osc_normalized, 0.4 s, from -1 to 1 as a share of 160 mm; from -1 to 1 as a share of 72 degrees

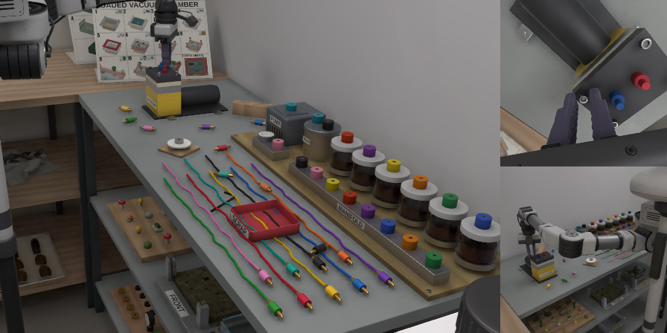R 752 269 143, 0 0 -100, -65 -76 0, 16. Base. Camera -174 -1436 680, 54 73 -41, 82 -58 5

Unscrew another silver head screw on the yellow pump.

[0.000, 0.003, 0.001, 0.001, -0.001, -0.662, 0.72, 0.000, 0.000, 0.000]
